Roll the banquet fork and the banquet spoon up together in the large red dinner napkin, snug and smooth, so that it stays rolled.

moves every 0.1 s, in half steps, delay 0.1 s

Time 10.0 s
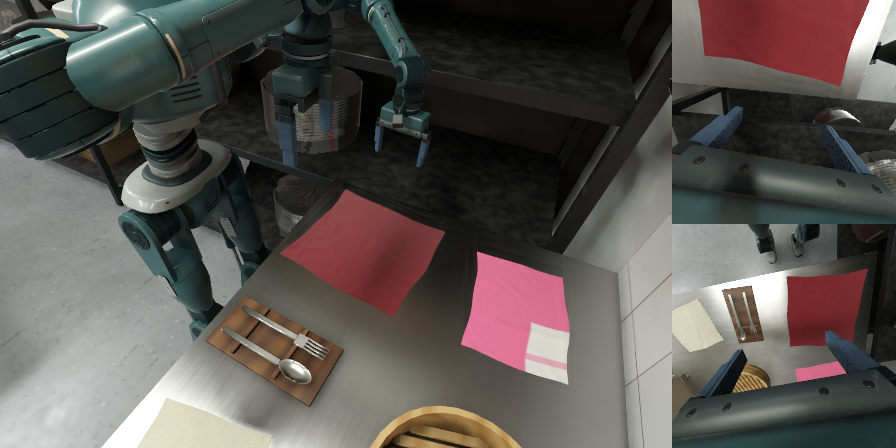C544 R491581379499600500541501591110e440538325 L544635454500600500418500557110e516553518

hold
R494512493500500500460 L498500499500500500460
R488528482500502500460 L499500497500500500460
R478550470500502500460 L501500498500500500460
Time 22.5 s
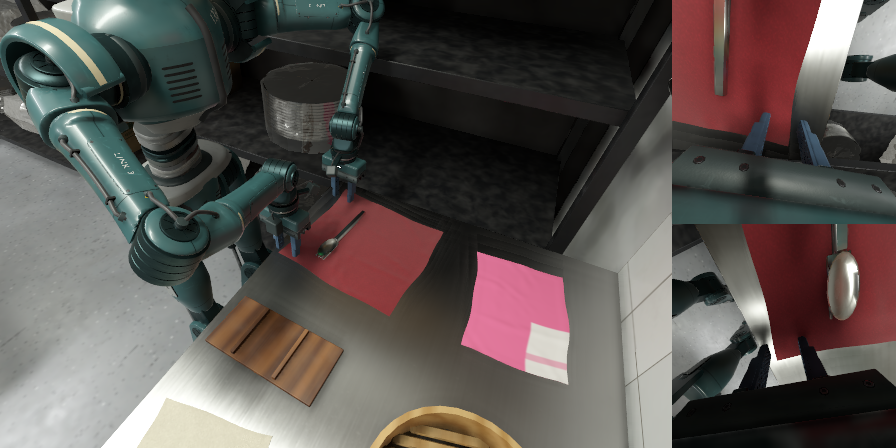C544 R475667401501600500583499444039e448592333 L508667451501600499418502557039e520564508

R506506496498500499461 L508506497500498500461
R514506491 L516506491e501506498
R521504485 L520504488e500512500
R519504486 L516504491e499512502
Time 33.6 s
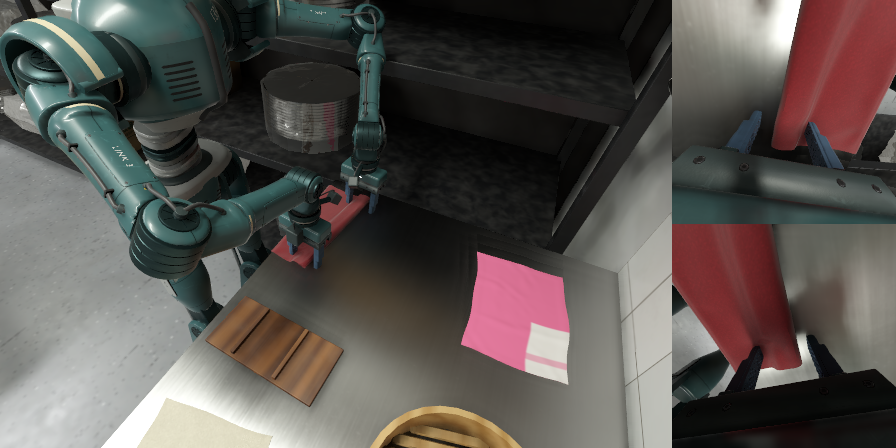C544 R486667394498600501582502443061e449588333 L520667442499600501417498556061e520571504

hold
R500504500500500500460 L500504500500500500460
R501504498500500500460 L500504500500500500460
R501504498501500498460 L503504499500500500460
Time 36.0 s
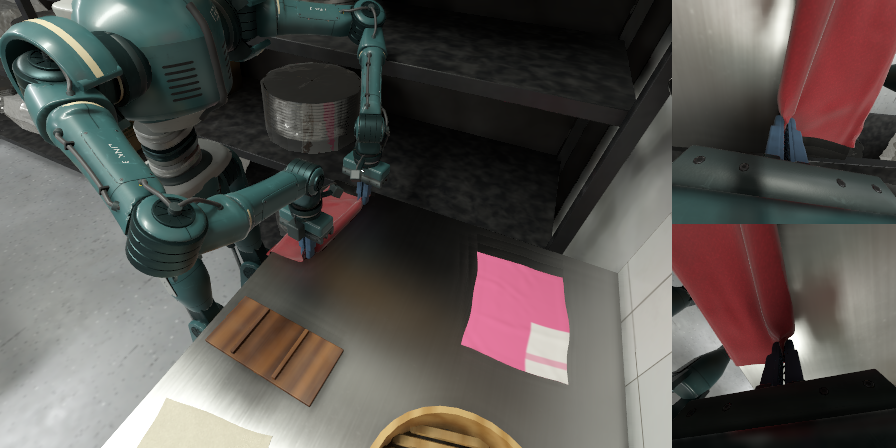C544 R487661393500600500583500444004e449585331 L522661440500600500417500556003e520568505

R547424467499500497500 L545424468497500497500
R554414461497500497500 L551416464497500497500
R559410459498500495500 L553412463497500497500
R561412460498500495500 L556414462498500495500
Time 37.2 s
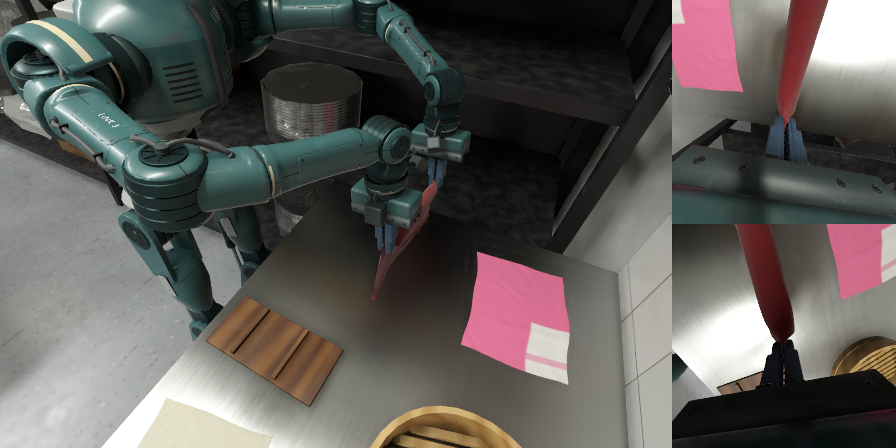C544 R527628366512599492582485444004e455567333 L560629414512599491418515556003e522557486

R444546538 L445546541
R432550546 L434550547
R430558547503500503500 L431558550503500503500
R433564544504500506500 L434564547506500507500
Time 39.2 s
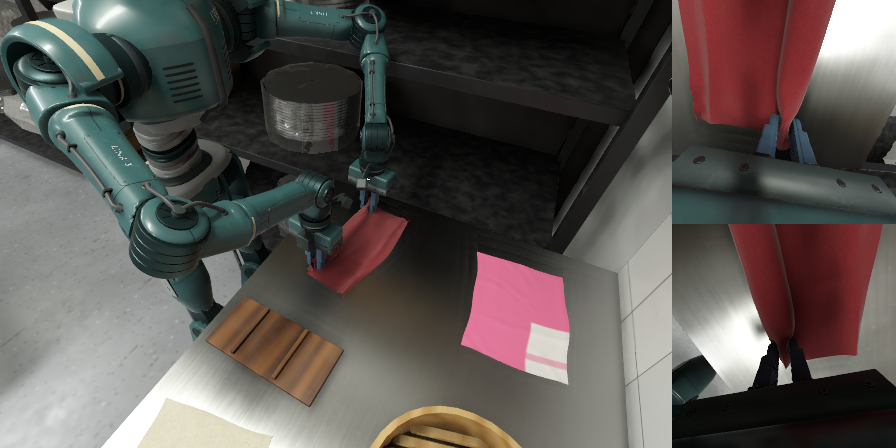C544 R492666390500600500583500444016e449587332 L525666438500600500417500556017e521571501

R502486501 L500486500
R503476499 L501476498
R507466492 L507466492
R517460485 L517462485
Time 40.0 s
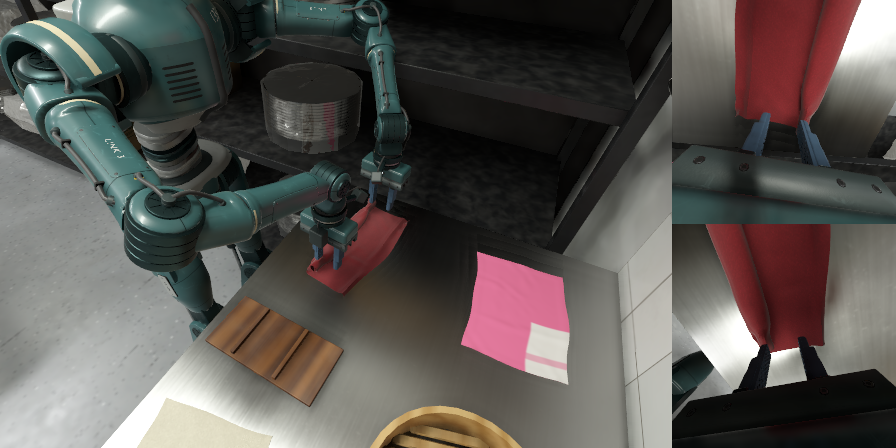C544 R499657384500600500583500444039e450581331 L532657432500600500417500556038e522567498

R546528466502500501500 L561530455
R536532475 L548534465500500500500
R521534485 L530532478
R510530491 L517530490500500500500
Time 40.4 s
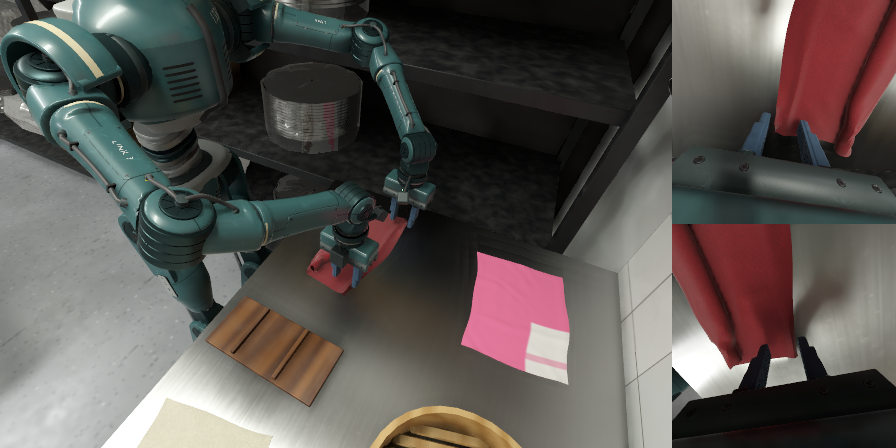C544 R510663376498600501583502444039e452584333 L546664422499600501417498556038e521574484

R503522499 L508524497
R502514501 L500516500
R500508500
hold
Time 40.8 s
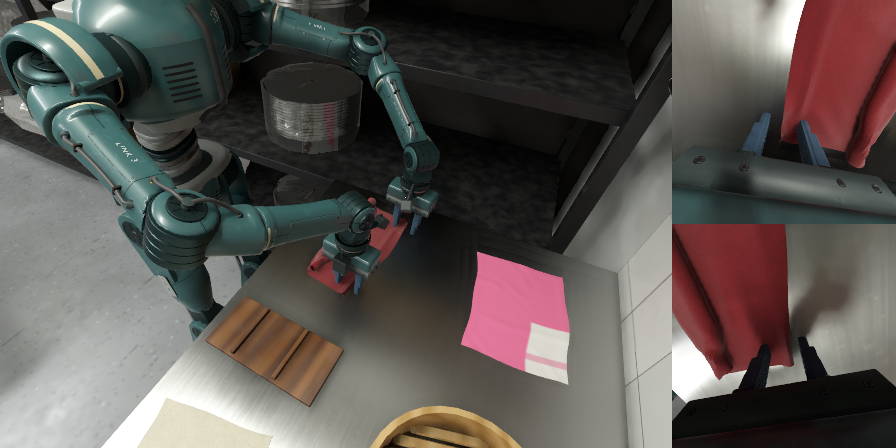C544 R510667376499600501583502444039e452586335 L548668421499600501417498556038e520577481

hold
R492506503500500500461 L493506506500500500461
R486506509 L487506510
R483504510 L483504515e504490512
R484504509 L484504513
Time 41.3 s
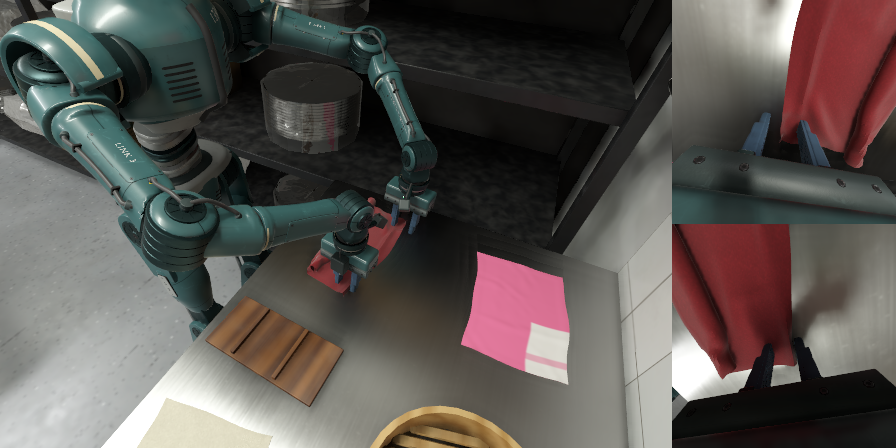C544 R509667377499600501583502444025e452586335 L546668422498600500417498556038e521577482

R489504506 L490504509
hold
hold
hold
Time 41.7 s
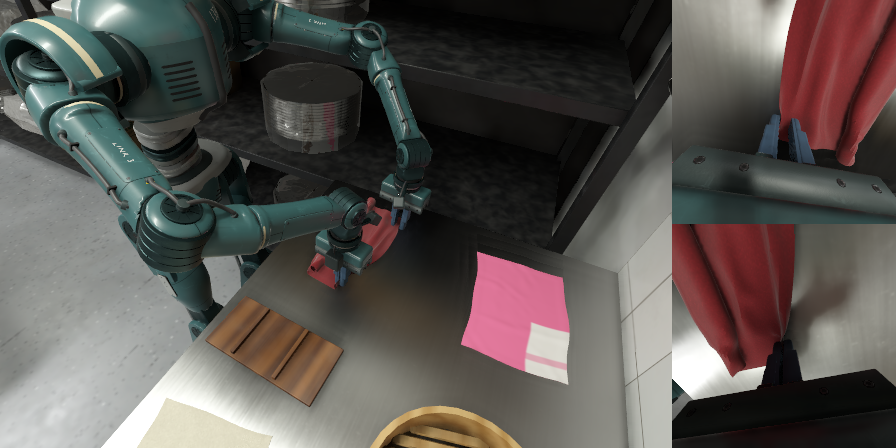C544 R507667378499600501583501444002e451586334 L544667423498600500417499556010e521575484

hold
hold
L499502502
R495496502 L493494508
R488484508498502499500 L484480513501500498500
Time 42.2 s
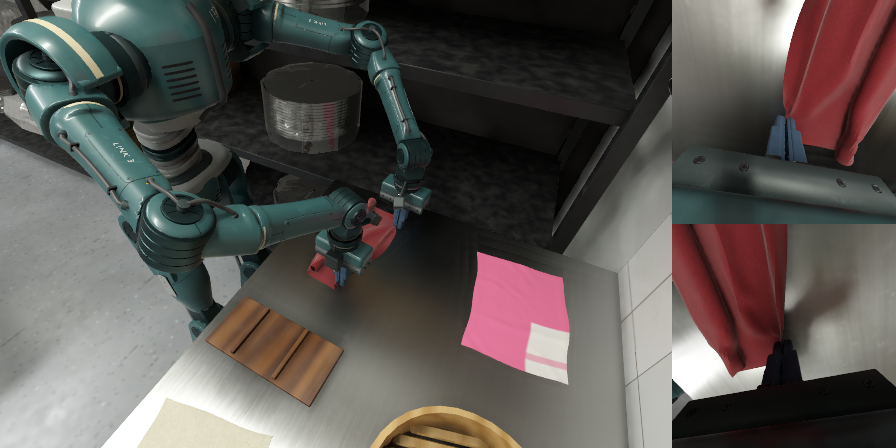C544 R507667378499600501583502444002e451586334 L544667423498600500417499556002e521575484

R478466517497502497500 L469456524500500496500
R466452525497500497500 L454438535498500495500
R459452533497500497500 L442440544497500497500
R452462539495500496500 L436454548497500497500e495460567
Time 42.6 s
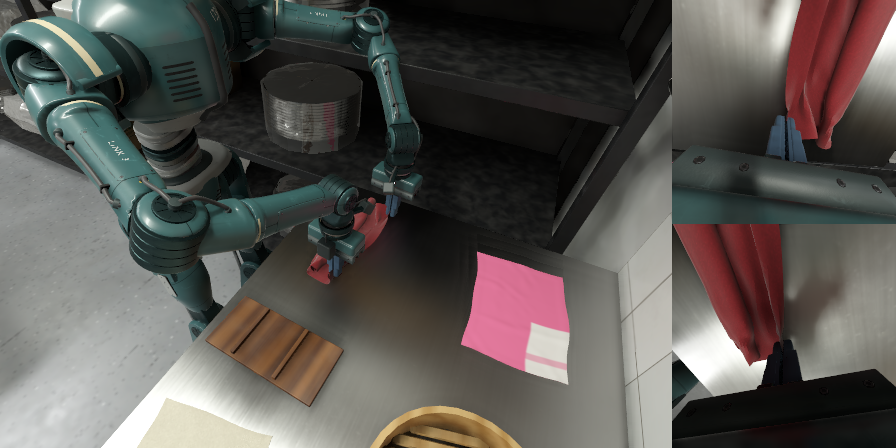C544 R502660382501600500583499444002e450583331 L538659428501600499417502556002e522568493

R449482542496500494500 L432482552496500494500e492476564
R444504542496500494500 L430512552496500494500e489496556
R451526536497500497500 L439538545497500497500e489520543
R460540529497500497500 L449552536497500497500e489542532
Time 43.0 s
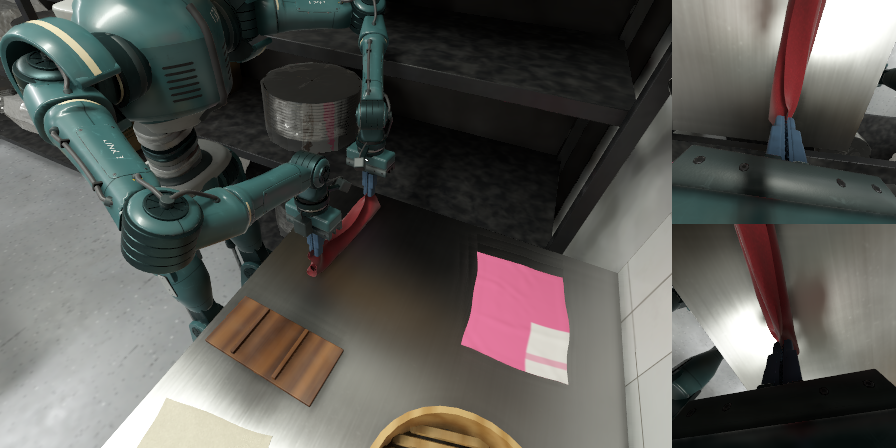C544 R491656390505600496582493443002e449582330 L523654439506600496418507556002e520563507

R475536520 L467546523e491542522
R485524511 L482530512e492536514
R494512504 L493514506
hold
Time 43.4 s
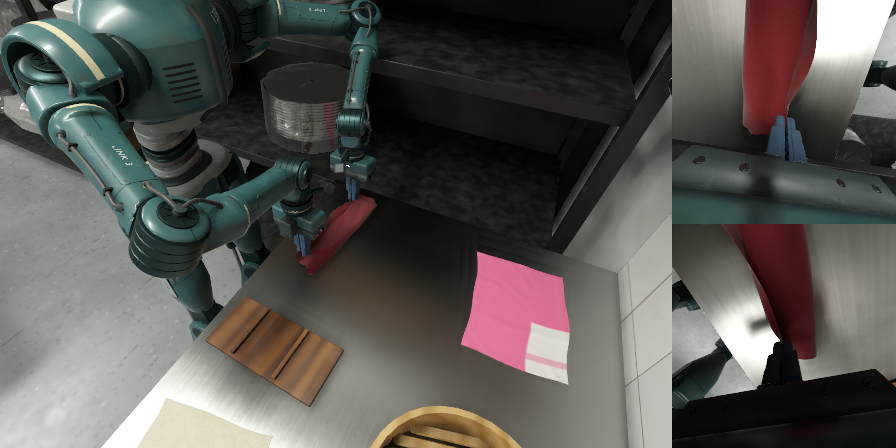C544 R485663395507600495582491443002e449587332 L515663445507600495418509556002e518571513

R500500500
hold
R500500500500500500540 L501500498500500500540
R500500500500500500540 L500500500500500500540
R500498500500500500540 L500498500500500500540
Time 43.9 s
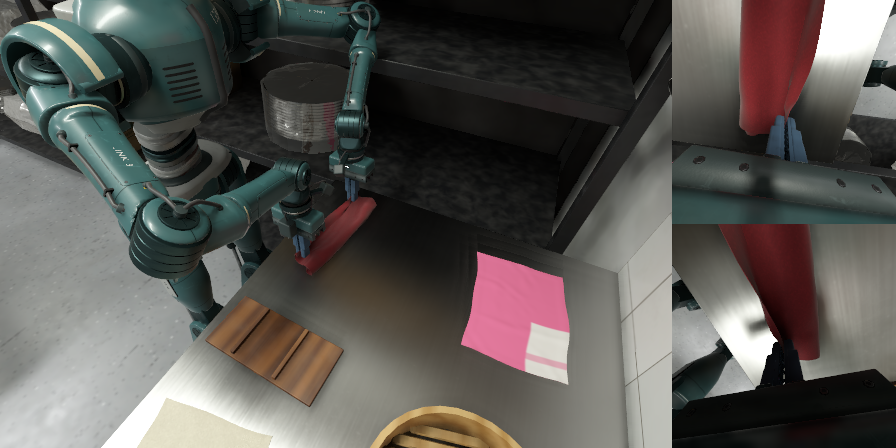C544 R484663395507600495582492444008e449587332 L515663445507600495418508556007e518572513

R500492500500500500535 L502494501500500500536
R503486499 L503488497
R506476496502500501500 L507474494502500501500
R512466492503500503500 L515464489503500503500
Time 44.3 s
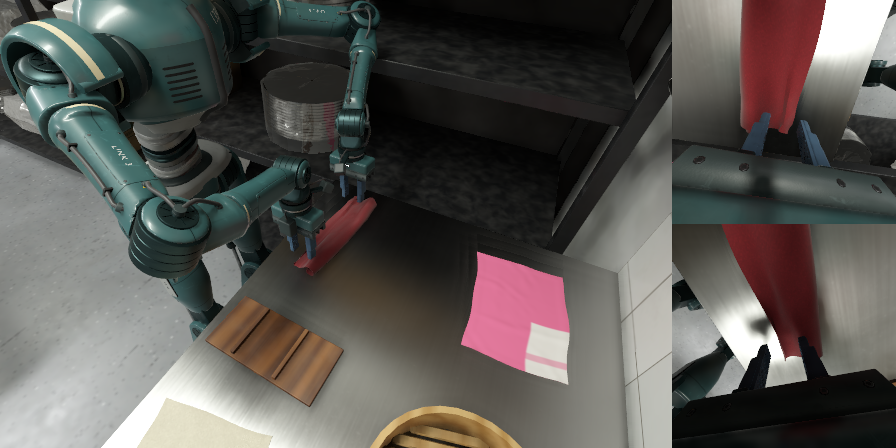C544 R484662395507600495582492444040e449586332 L515663445507600495418508556038e518571514

R522470483504500506500 L527470481503500508500
R530482480507500509500 L539482472507500509500
R530506480507500509500 L539506472507500509500
R526528482505500509500 L532530478505500509500
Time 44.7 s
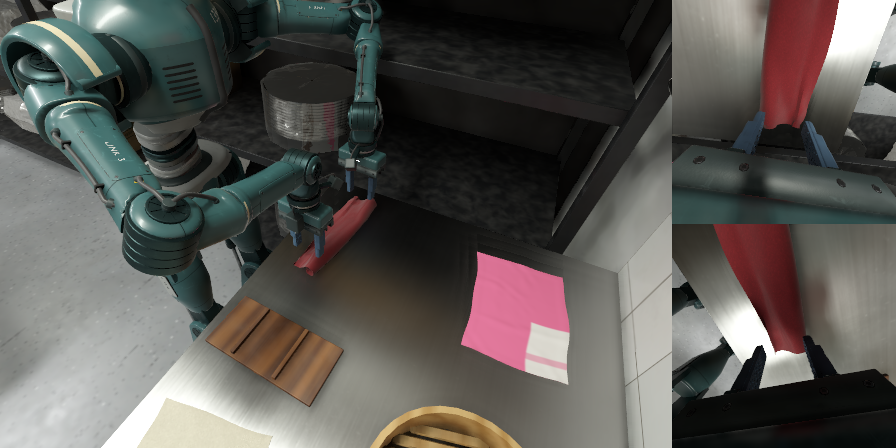C544 R488656393504600498582496443052e449583330 L519656442503600497417504556052e519569510

R514544491 L520544488e505520465
R505548498 L508546497
R498538499 L500538500
R500524500 L500526500
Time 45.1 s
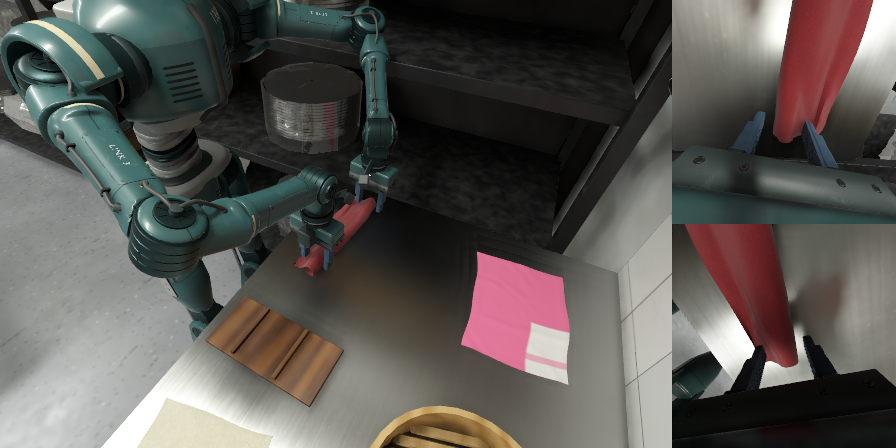C544 R492664390498600501582502443052e449586332 L525664438498600501417498556052e521573503

R500512500 L500512500
hold
hold
R501504498500500500460 L502504501500500500460
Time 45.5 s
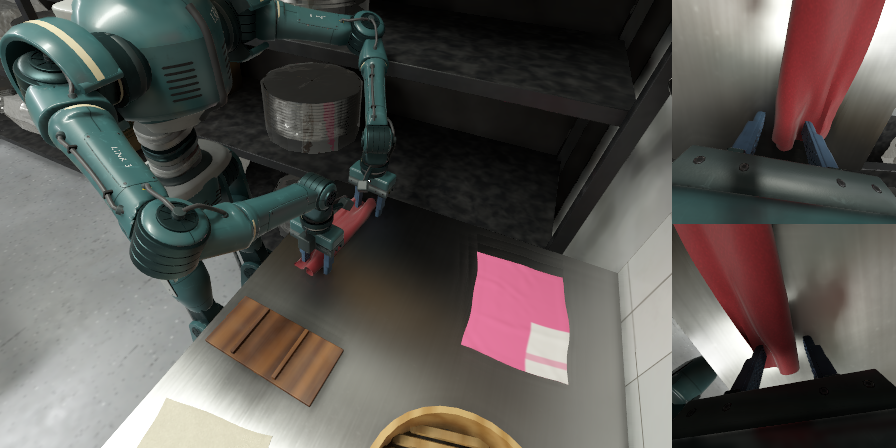C544 R492667390499600501582502443052e449588333 L525667438499600501417499556052e520574502

R501504498500500500460 L503504499500500500460
R501504498500500500460 L503504499500500500460
R501504498498500499462 L500504500500500500461
hold
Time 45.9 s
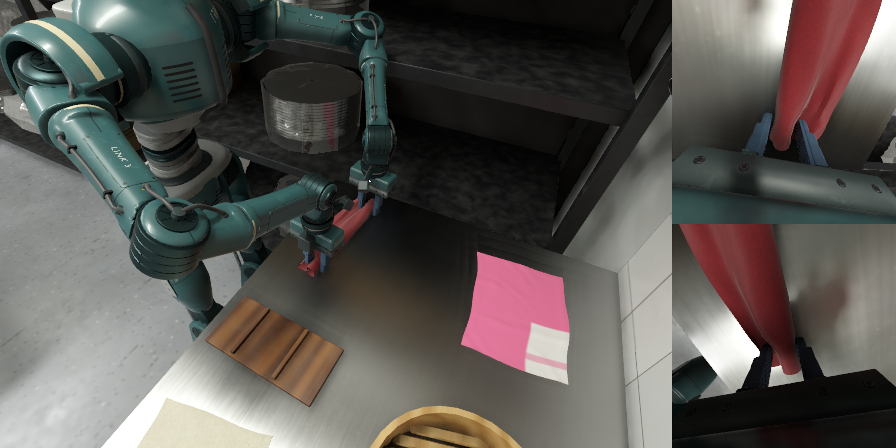C544 R492667390498600502583502444029e449588333 L526667438498600501418498557030e520575502

hold
R501504498500500500500
hold
hold
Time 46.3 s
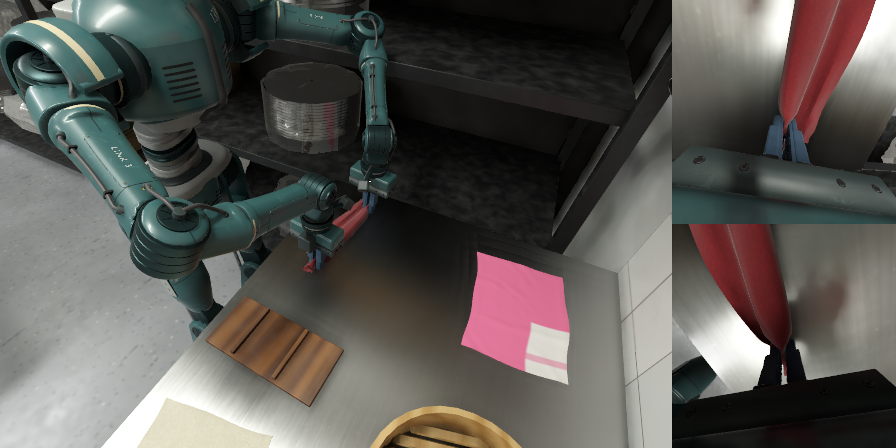C544 R492667390499600501583502444008e449588333 L525667437498600500418498557006e520575502

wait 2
R501502498 L501502503
R501490498498500499500 L502490501501500498500
R501476496497500497500 L502476501499500497500
R501478498 L502480501
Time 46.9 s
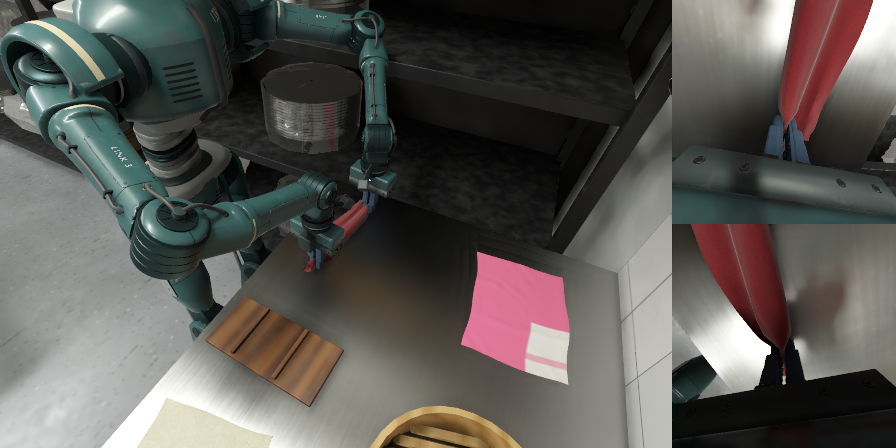C544 R493665390499600501583501444006e449587332 L526666437499600500418499557005e520574502

L502492501
hold
hold
hold
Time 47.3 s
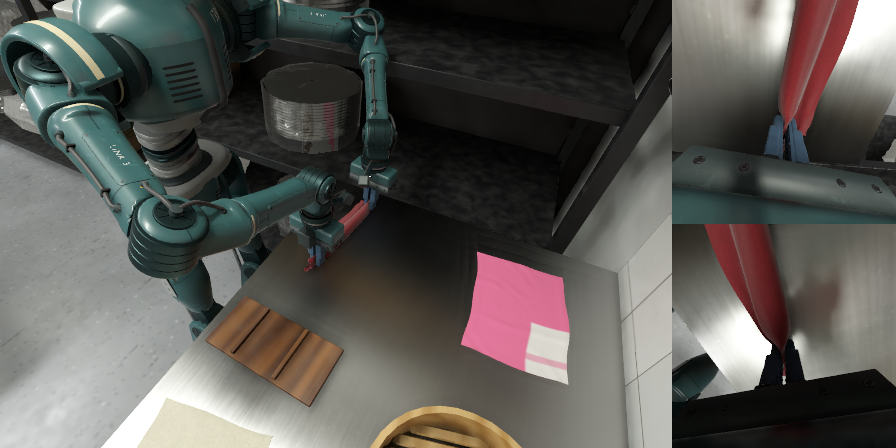C544 R493663389500600500583500444006e449586332 L526664437499600500418500557005e520573503

R507492494497500497500 L506492496498500495500
R518484488493500491500e505482498 L517484490494500489500
R536480474488500482500e506476496 L537480476488500482500
R554480461484500476500 L556480462484500476500
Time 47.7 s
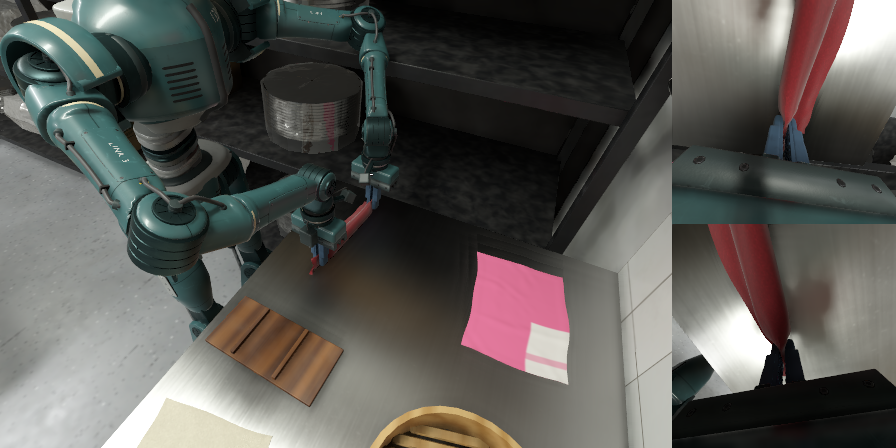C544 R496661388505600496582494444006e450584332 L529662436505600496418506557005e520572504

R575482448481500473500 L576482450481500471500e504492484
R586486442481500473500 L588488442481500471500e505498472
R586492440481500473500 L588492442481500471500e503510471
R579496443481500473500 L580498446481500473500e501514475
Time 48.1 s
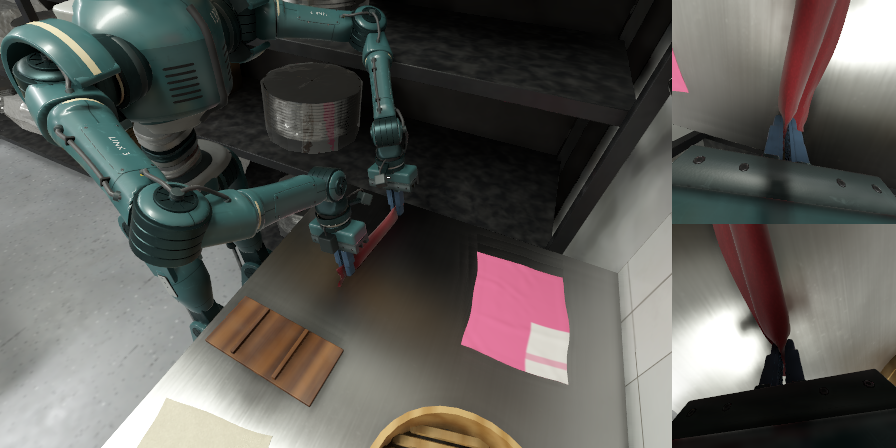C544 R512658376525595483579470446006e451581332 L545658424525595483422530554005e521571501

R554508461484500476500 L556508462484500476500
R530518480488500482500 L531518482488500480500
R501528498494500489500 L504526500
R482530512499500497500 L484530513e494528510
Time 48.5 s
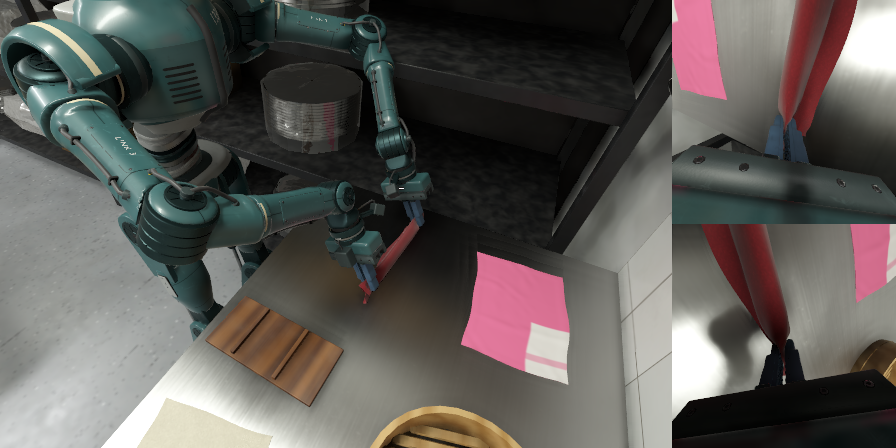C544 R523660369539588473573453450005e453582334 L555661417539588473428547550004e521575496

R474526516506500511500 L476526518506498511500e494524510
R474518516515500523500 L476518518515498523500
R477512515522500530500 L478512517522500530500
R478508513526500536500 L481508516526500536500
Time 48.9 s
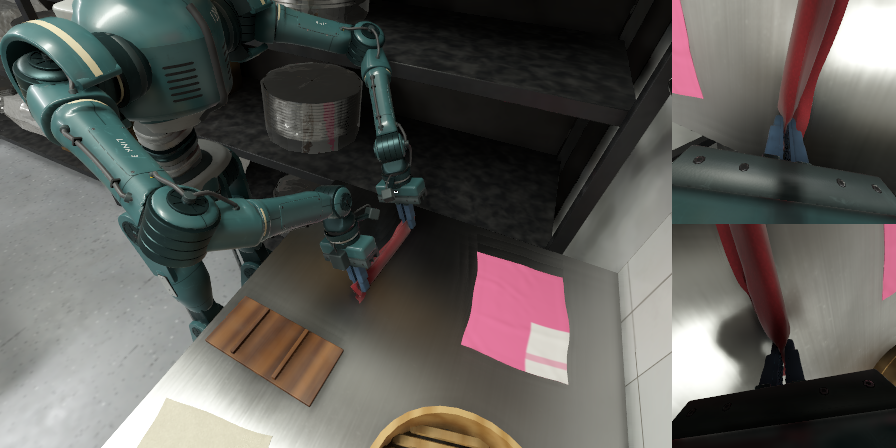C544 R518665373530593480577464448005e452584334 L550666421530593480423536552004e520579497

R480508512526500538500 L481506514526500538500
R483508510523500535500 L483506510523500535500
R486506509516500526500 L488504508516500524500
R491504507511500515500 L491504505511500515500
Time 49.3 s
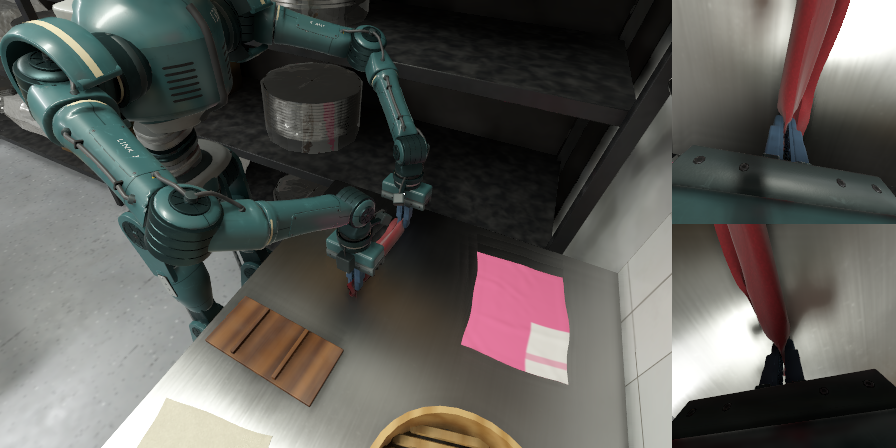C544 R514666375505600497583494444005e453584335 L547666423505600496418506556004e521579489

L494504504
R497502501501500503500
hold
hold
hold
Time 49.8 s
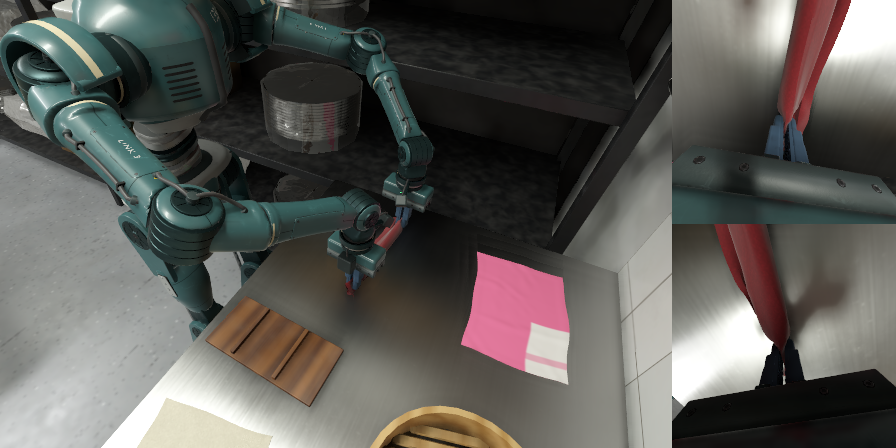C544 R513666376500600500583500444005e454585336 L546666423500600500417501556004e520580487

R500502500499500502540 L499502502500500500540
R500500500
L500500500
R500494500 L501496498
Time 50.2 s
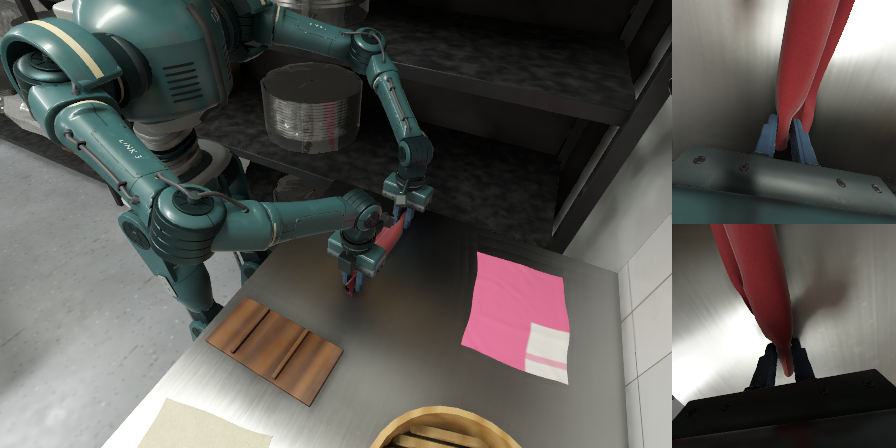C544 R513666376500600500583500444025e454585337 L546667424500600500417500556023e520580487

R500484500 L501486498
R500472500 L498472499
R498454499 L499452502e506468511
R496436500 L500436506
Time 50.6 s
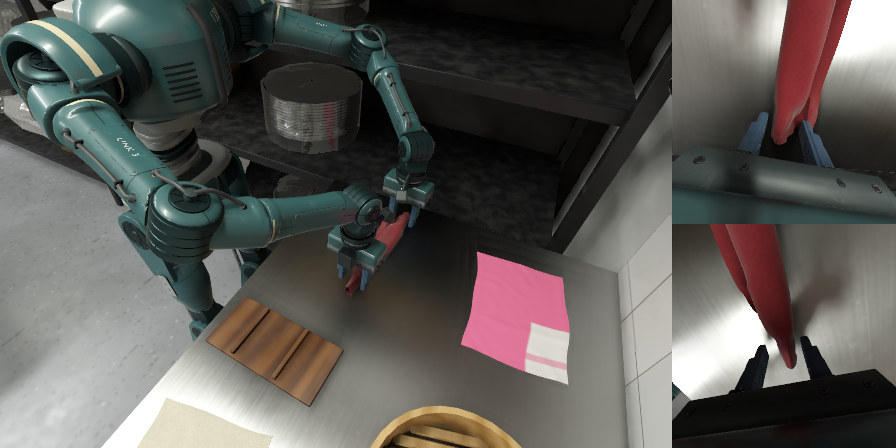C544 R513662376500600500583500444045e454583336 L546662424500600500417501556044e521578488

R488422497 L497424514
R480416496 L494416519
R475412497 L495412524
R475418497 L495416524501500503500e500454532
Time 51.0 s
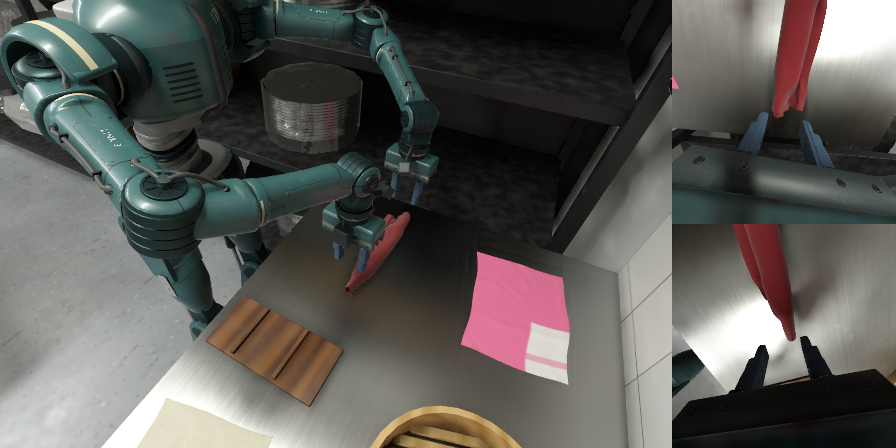C544 R511647375500600500583500444045e452575331 L546647426501600500417501556044e522569494

R482438497 L496438520
R488462497 L497462512
R494482500 L500482506
hold
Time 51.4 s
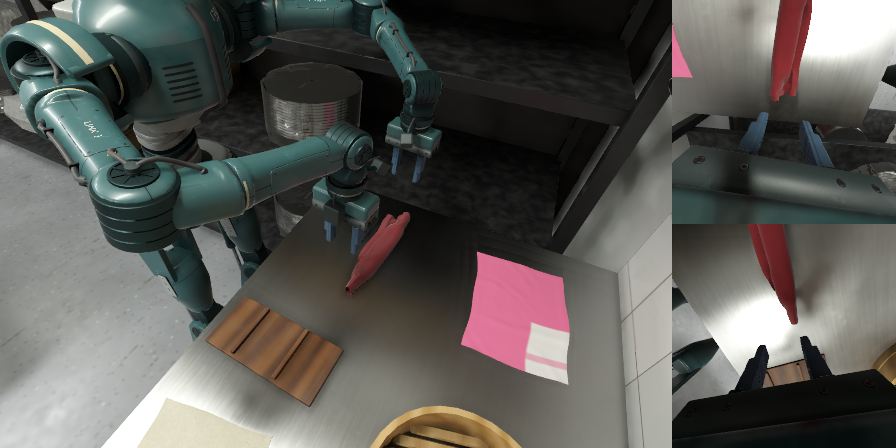C544 R506632374500600500583500444045e448569327 L545633431500600500417500556044e522562500

hold
hold
R504514500 L500514494
R508528501 L502528490
R515550500502500501500 L504550484
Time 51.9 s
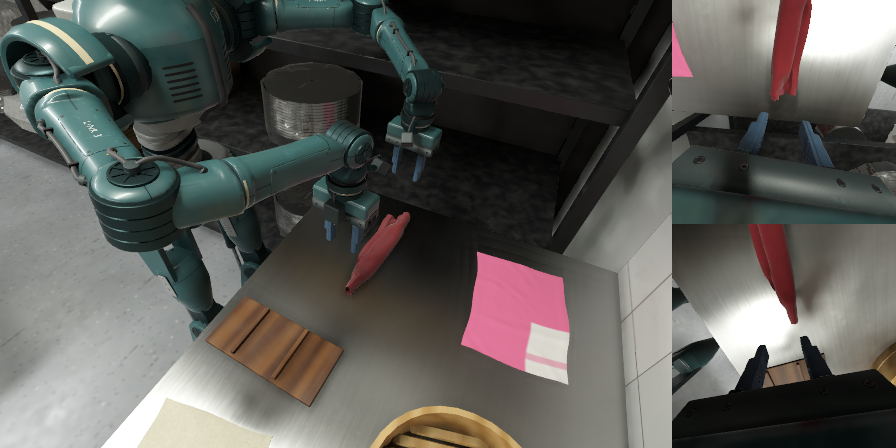C544 R506633374500600500583500444045e449569327 L545633430500600500417500556044e522562500

R522568500 L506568479
R525580501 L507582477502500501500
R523582503500500500500 L507582477e499542454
R516576502 L505576483e498536462
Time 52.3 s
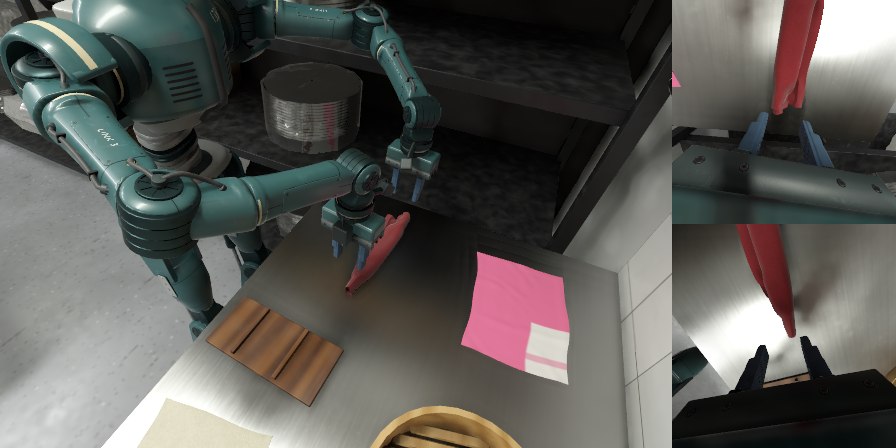C544 R511647374499600500583501444045e452576331 L546647426499600501417499556044e522570493

R511570500500500500500 L503568488500500500500e496534473
R507560499e508526518 L502558494e495532481
R504546500 L503546497e494524489
R500534500 L500534500e496520490
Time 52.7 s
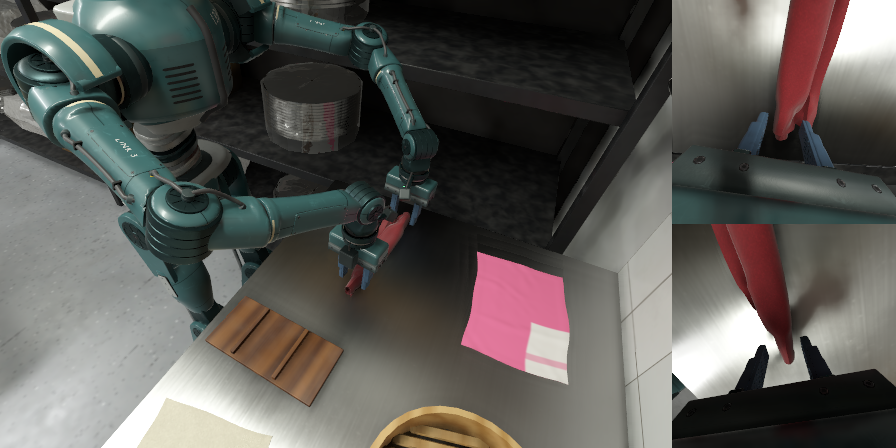C544 R513661375498600501583502444045e454583336 L546661423499600501417498556044e521577486

R499522502 L499522502e498512495
R500510500 L501510498
hold
hold
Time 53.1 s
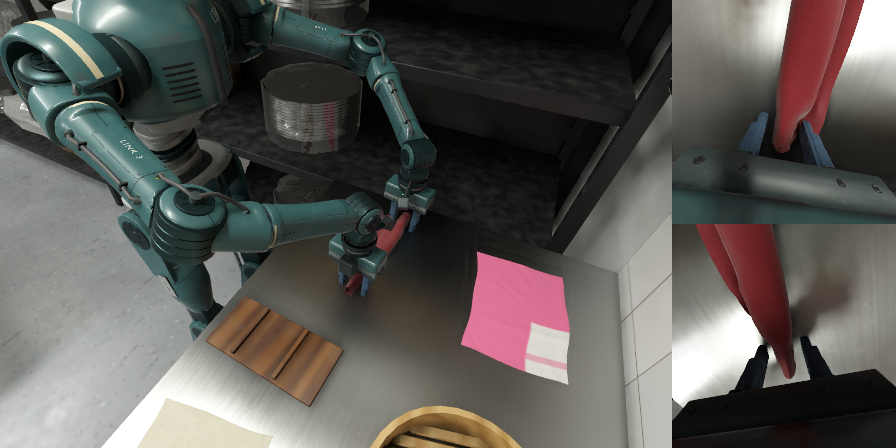C544 R514667375499600501583501444045e454586337 L547667423499600501417498556044e520580485

hold
R501502498502500501460 L500504500500500500460
R501502498501500503460 L501504498500500500460
R501502498499500502460 L501504498498500499461
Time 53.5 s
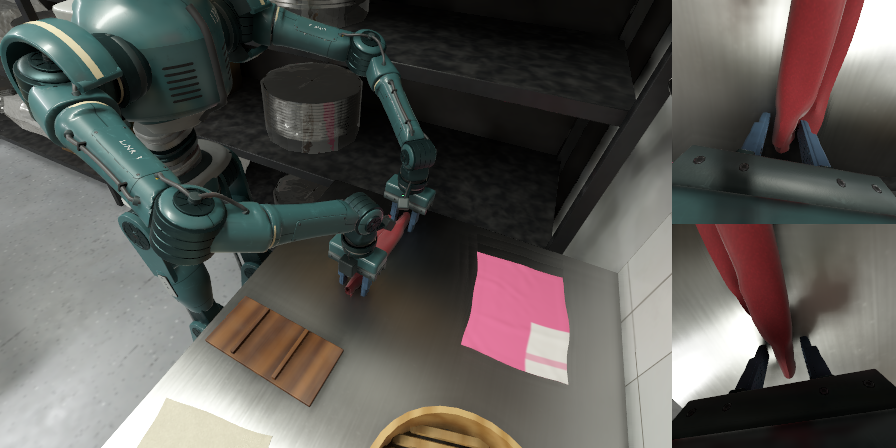C544 R514667375499600501583501444040e454586337 L547668423499600502417498556035e520580484

R499502502500500500464
hold
hold
hold
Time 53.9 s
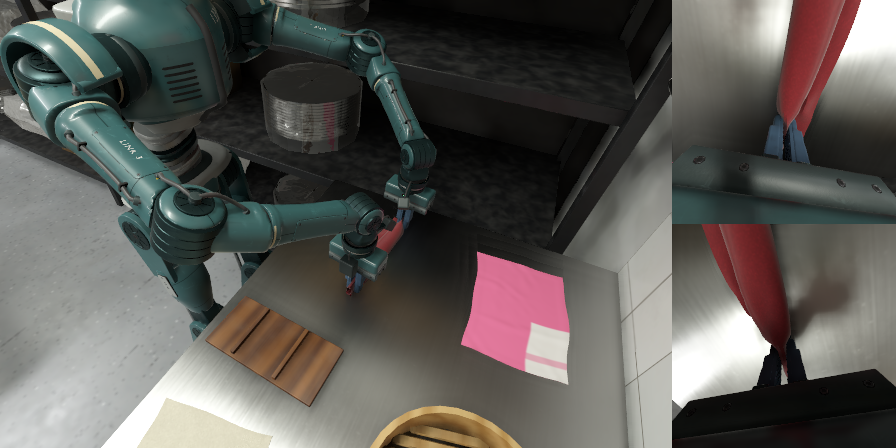C544 R514667375499600501583501444007e454586337 L547667423499600501417499556004e520580485

hold
R501502498
R501500498 L501504503
R501486498498500499500 L502490501500500500500
R503474497 L502478501
R503478497 L502480501499500497500
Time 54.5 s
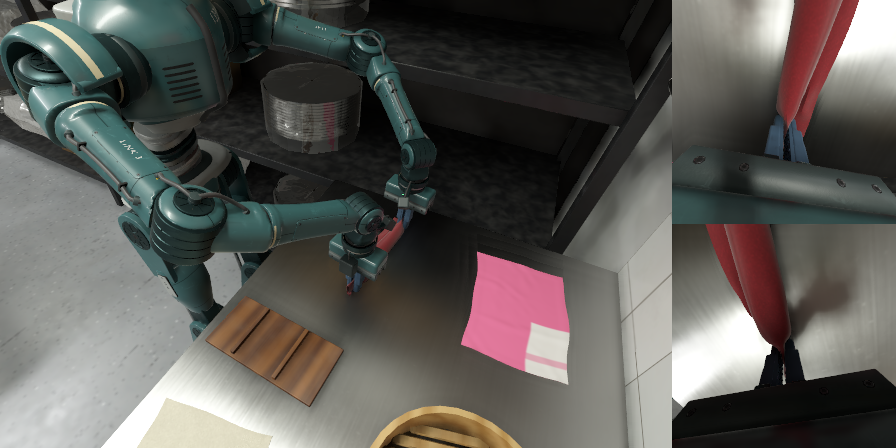C544 R514667375499600501583501444006e454585337 L547667423499600500417499556004e520580485

hold
hold
R500500500
R500498500499500497500 L502498501
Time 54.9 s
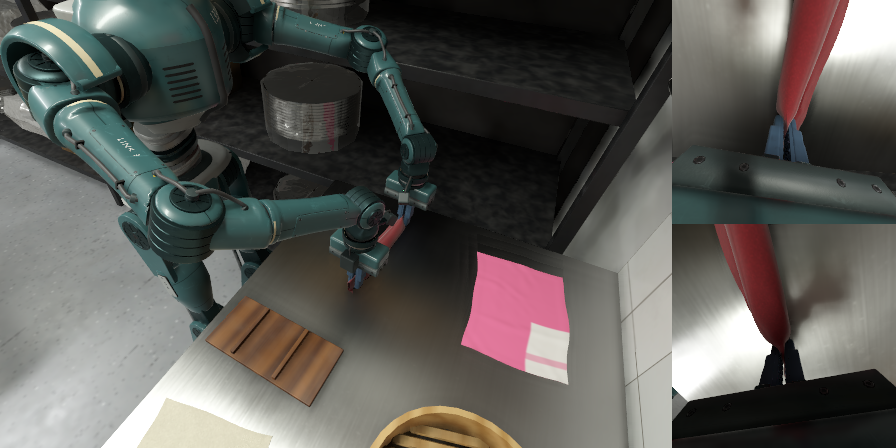C544 R514664374499600500583501444005e454584336 L547664423500600500418500557004e521578486

R503492499498500495500 L503492499497500497500
R506484496495500491500 L506482496495500491500
R510472491490500487500 L511472494491500486500
R515462489486500481500 L517464490486500481500
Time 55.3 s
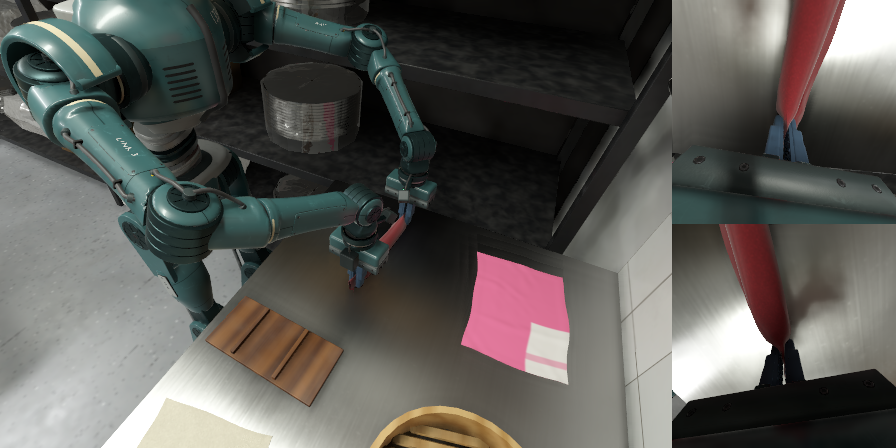C544 R515662374503600498583496444005e454583335 L548662422503600498418504557004e521577488

R521462485484500476500 L523462485484500476500
R527466481482500474500 L528466483484500474500
R530470478482502474500 L532472480482498474500e501484513
R533476477482502476500 L535478477482498474500
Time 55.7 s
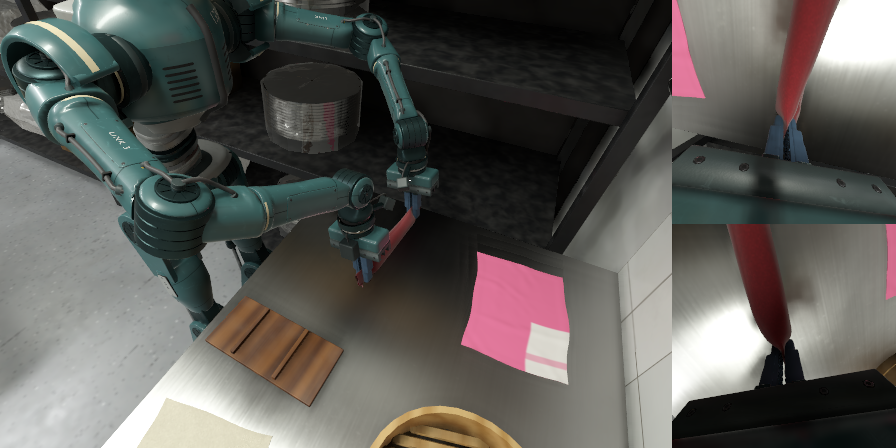C544 R519654371520597487580476446005e453577332 L552655419519597487420524555004e522573493

R530482478482500476500 L532480478482500474500
R527484481483500478500 L528484483485500477500
R519488484490500483500 L522488489490500483500
R513492490494500489500 L514492493493500491500
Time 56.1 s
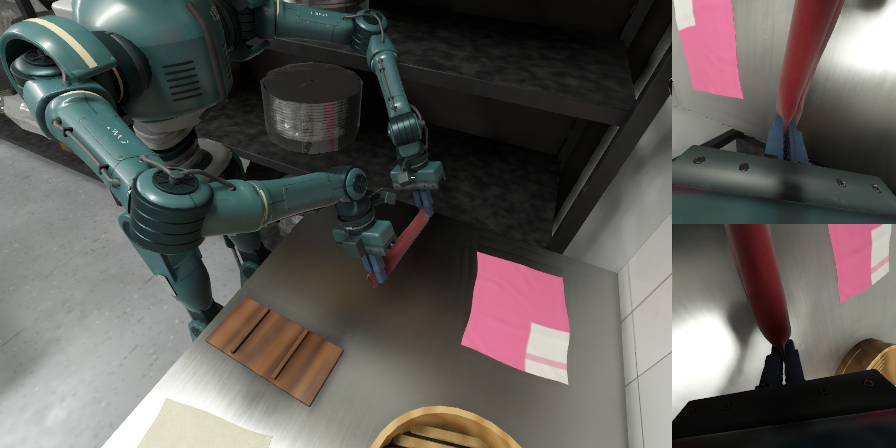C544 R525650367535590476575457449005e453575332 L559650415535590476425543551004e521572496

L506496496496500494500
L503500499499500497500
hold
hold
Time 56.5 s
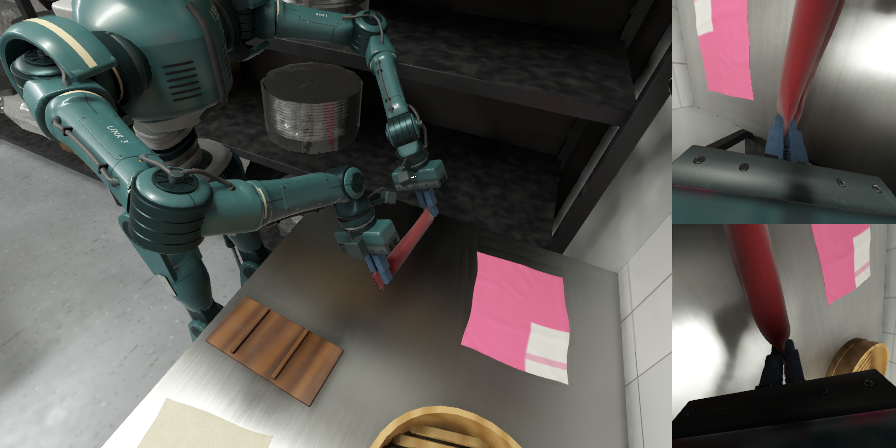C544 R528649365541587472572450451005e453575332 L561649413541587472429550549004e521572496

hold
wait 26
R509504493495500496500 L510504496498500495500
R519510486491500490500 L520510488494500489500
R528522479489500485500 L531522482489500485500
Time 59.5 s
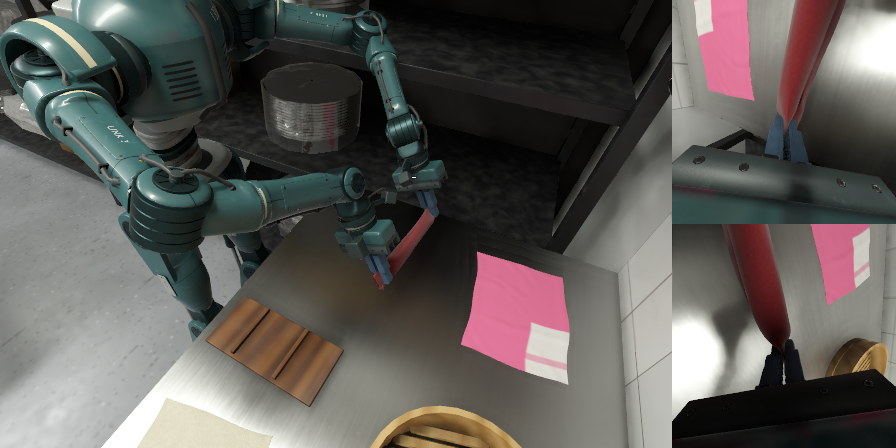C544 R529649365542586471571449452005e453575332 L562649413542586471429551549004e521573496

R534530475488500482500 L536528475486500481500
R528536479489500485500 L529534481489498485500e491550490
R514538486494500489500 L514538491495498491500e489552496
R498534499 L499536502498500495500e487548506
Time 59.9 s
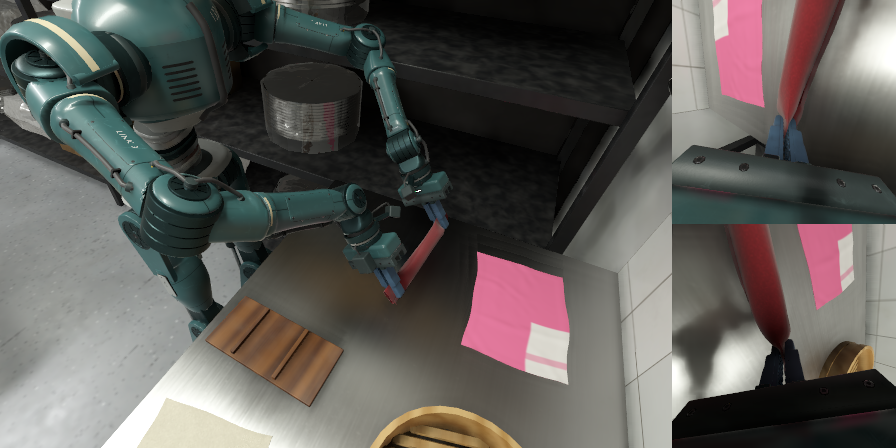C544 R534654361550579465566439456005e454580335 L567654409551579465435562545004e520581493

R488528508 L489528511499500497500e485544516
R480524513499502502500 L481524516499500502500e487534523
R474520516502502505500 L477520519502500505500e489524522
R476516516508500512500 L476514518508500512500e493516512
